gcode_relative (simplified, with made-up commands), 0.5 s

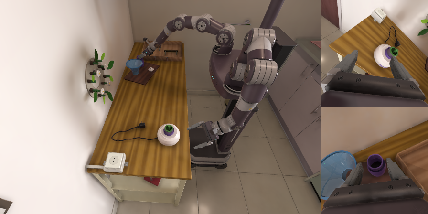R 675 -468 122, 72 -24 -65, -32 -95 0, 69. L 281 401 145, 80 6 -59, 32 -88 34, 94. Base. Camera 427 853 897, 4 -66 -75, -100 -5 -1

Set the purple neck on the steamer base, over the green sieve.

T1 G91 G1 X21.8 Y-7.3 Z-19.0
